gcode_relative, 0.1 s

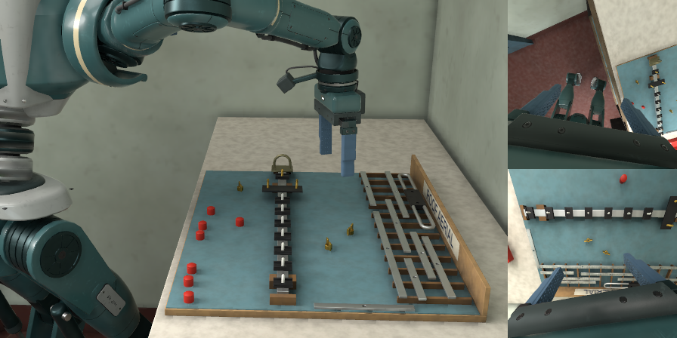R 212 -557 180, 1 -3 -100, 69 73 -2, 110. L 352 -10 337, 0 0 -100, 0 -100 0, 110. Base. Camera -775 -1076 564, 77 54 -34, 57 -82 0

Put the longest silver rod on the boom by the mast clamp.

T1 G91 G1 X-4.1 Y0.6 Z-6.8 A0.4 B0.5 C-0.2 S110.0
